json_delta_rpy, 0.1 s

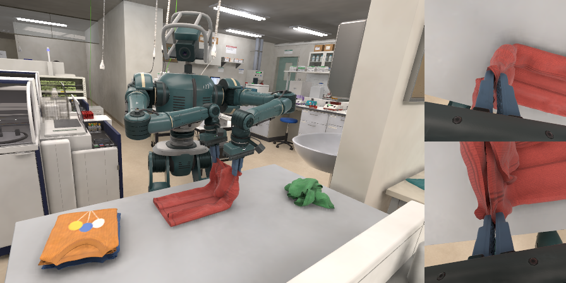R 293 63 944, 10 14 -98, 23 -97 -12, 4. L 436 90 945, -16 7 -99, 22 -97 -10, 7. Base. Camera 1167 -311 1292, -89 36 -27, 36 93 6

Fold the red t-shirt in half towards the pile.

{"right": {"grip": 0.00}, "left": {"grip": 0.07}}
